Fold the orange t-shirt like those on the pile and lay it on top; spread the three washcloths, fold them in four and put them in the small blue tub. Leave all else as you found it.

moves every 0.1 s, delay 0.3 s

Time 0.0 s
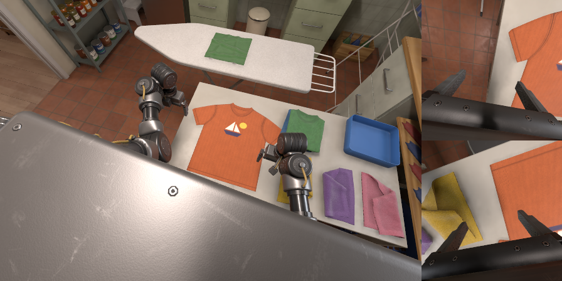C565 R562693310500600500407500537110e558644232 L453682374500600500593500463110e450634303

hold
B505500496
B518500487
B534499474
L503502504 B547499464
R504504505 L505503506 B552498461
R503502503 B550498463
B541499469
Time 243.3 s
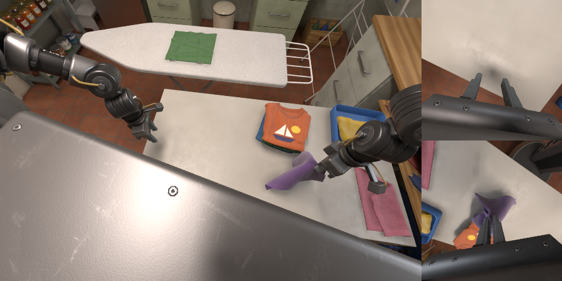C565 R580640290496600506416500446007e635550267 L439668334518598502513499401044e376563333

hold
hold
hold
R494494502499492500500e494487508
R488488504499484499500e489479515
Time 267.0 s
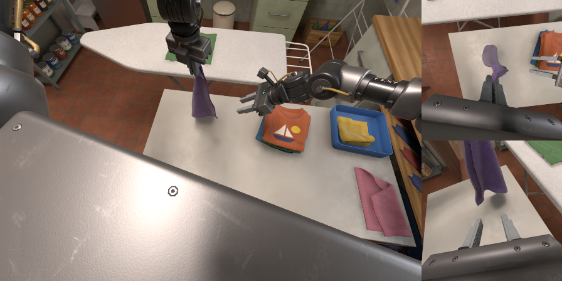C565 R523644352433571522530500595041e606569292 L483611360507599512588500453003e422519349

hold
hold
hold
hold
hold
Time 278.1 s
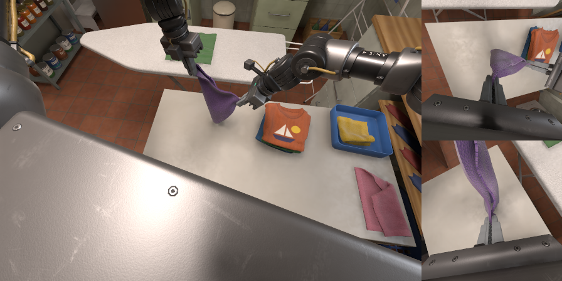C565 R523641354455587519538499593003e595557300 L481617365525597493586475455003e409530349

R510472506497493490500 L499511504495501493500
R507473506497494490500 L498511505495501494500
R504482504498496493500
L500502501
L501500500500500500500
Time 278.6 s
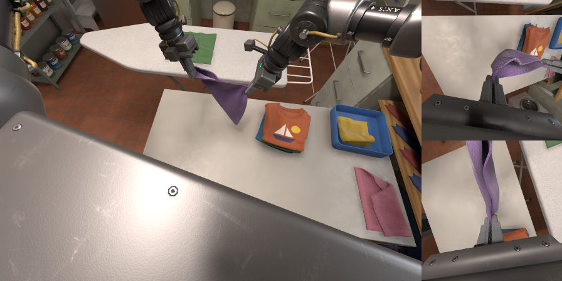C565 R529627357469595509525499597003e585541303 L481622367535592483582461457003e405536349

R502500499
hold
hold
hold
R499500500 L498500500
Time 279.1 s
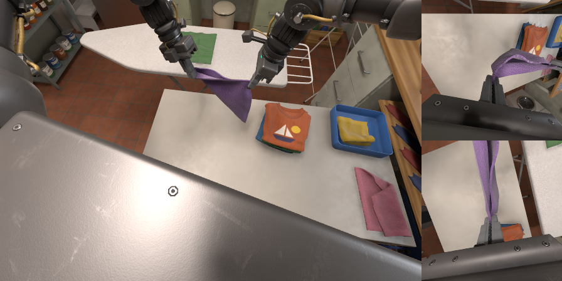C565 R530623358475597506522500598003e580536304 L481624368538590480580457458003e405538349

hold
hold
hold
hold
hold
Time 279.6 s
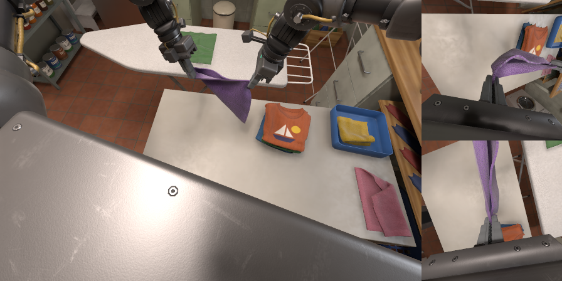C565 R530623358475597506522500598003e580536304 L480624368538590480580457458003e405538349

hold
hold
hold
hold
hold
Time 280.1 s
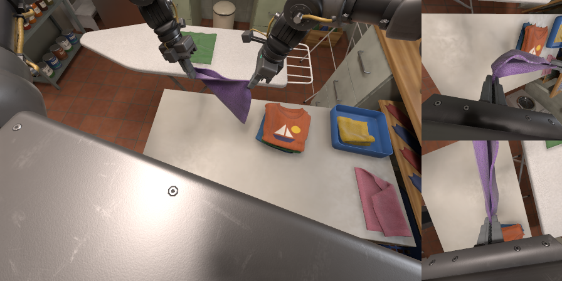C565 R530623358475597506522500598003e580536304 L480624368538590480580457458003e405538349

L499500499500499499500
L499500499498495496500
L499500500495491492500
L499499500494489489500
L499500500494489488500
L499500500494488488500
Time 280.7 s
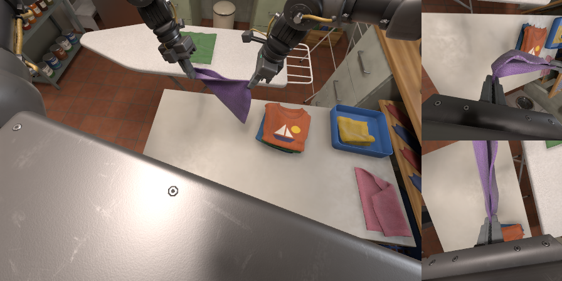C565 R530623358475597506522500598003e580536304 L480624368540590480580455461003e403539349

L500500500494488489500e477514489
L500499499494488489500
L500499499494488489500
L499499500491488492500
L499500500489489496500
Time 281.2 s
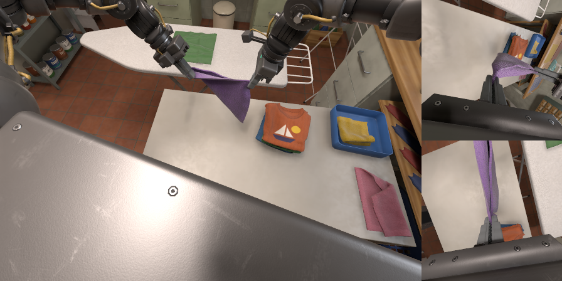C565 R530623358475597506522500598003e581536303 L480624368560578482576437482003e391548344

L500500500487490498500
L500500500487490499500
R501500500 L500500500487489499500
L499500500487489499500
L499500499488490499500e495512495
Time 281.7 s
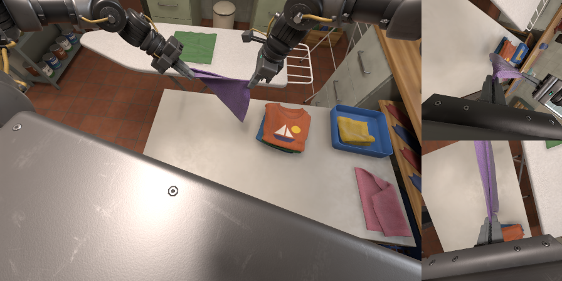C565 R530623358475597506522499598003e581536304 L480624368572568483569428508003e385553340

L500499500489491499500e495526494
L500500500489491499500e496540492
L499501501489491500500e500549490
L499500501489491500500e505550490
L499499501490492499500e510550490
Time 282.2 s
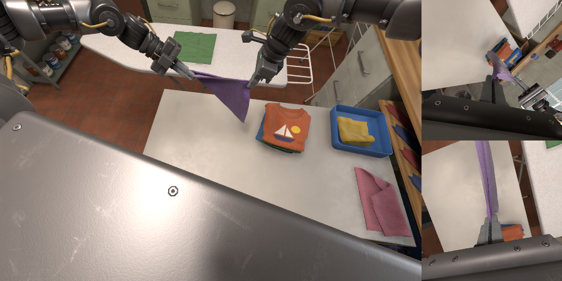C565 R530623358475597506522499598003e580536304 L480623368576562481564432535003e383560338

L499498501490491499500e516551490
L499499500492493499500e514538492
hold
L499499501
L499498501
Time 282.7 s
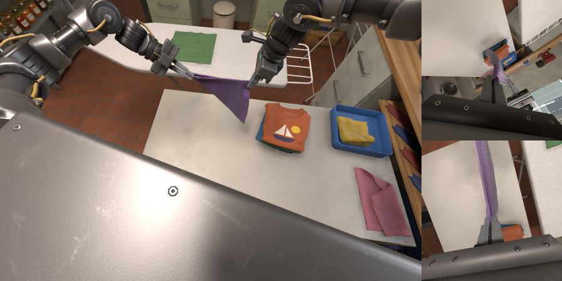C565 R530623358475597506522500598003e580536304 L480624368580558482557440557003e386586333

hold
hold
hold
hold
R501499500500499500508
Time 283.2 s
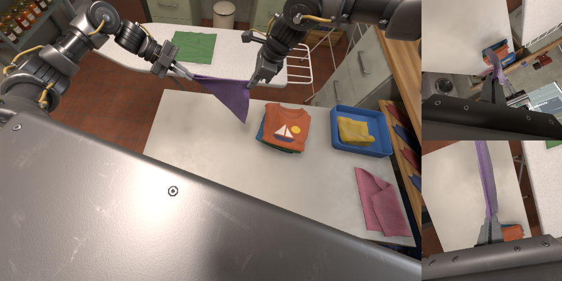C565 R530623358475597506522500598003e580536304 L480624368580557481555442561003e388591332

hold
R501499499
R502500499
R503500499
R504500499
R504500499
R504500499
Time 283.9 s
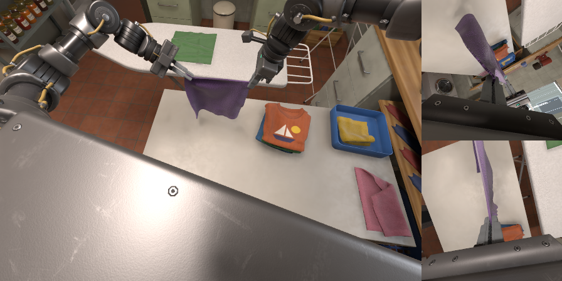C565 R530623358475597506521500598004e581536304 L480624368580557482555442560003e388590332

R503500499
hold
hold
hold
hold
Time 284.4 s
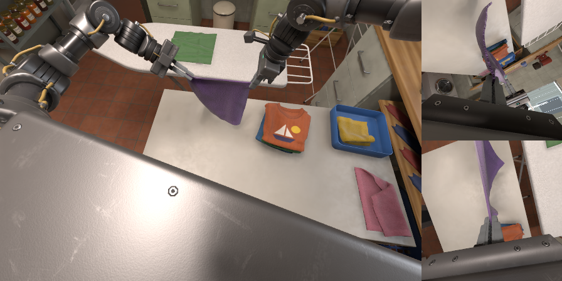C565 R531623358474596506521499598004e582536303 L480624368580556482555442560003e388590332

hold
hold
hold
hold
hold
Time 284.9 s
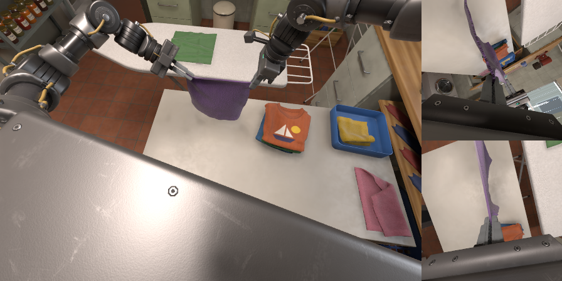C565 R531623358474596506521500598004e582536303 L480624368581556482555442560003e388590332

hold
hold
hold
hold
hold
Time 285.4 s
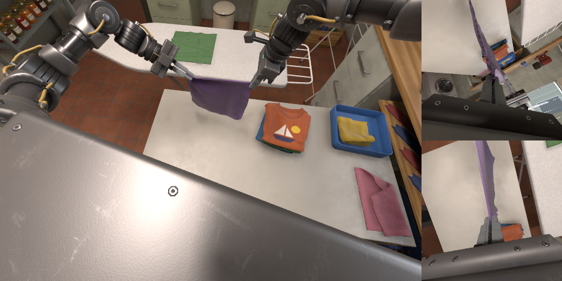C565 R531623358474596506521500598004e582536303 L480624368581556482555442560003e388590332

hold
hold
hold
hold
hold
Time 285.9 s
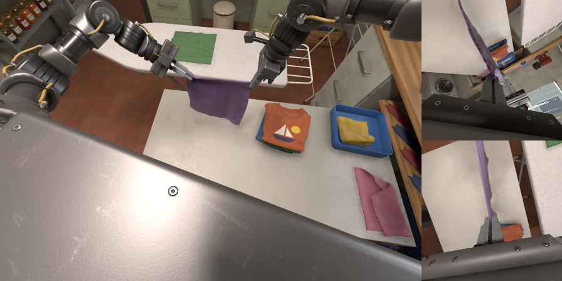C565 R531623358474596506521500598004e582536303 L480624368581556482555442560003e388590332

hold
hold
hold
hold
hold
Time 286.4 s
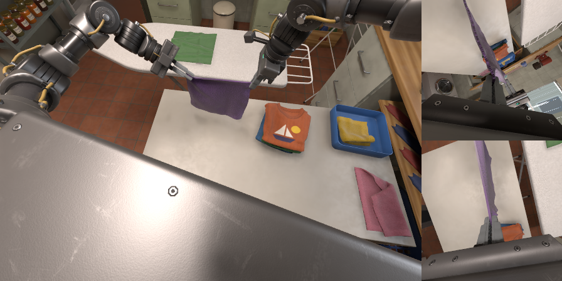C565 R531623358474596506521500598004e582536303 L480624368581556482555442560003e388590332

hold
hold
hold
hold
hold
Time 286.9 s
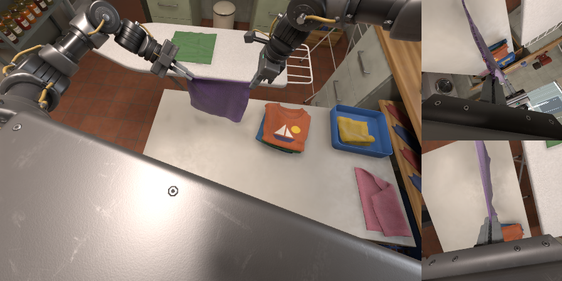C565 R531623358474596506521500598004e582536303 L480624368581556482555442560003e388590332

hold
hold
hold
hold
hold
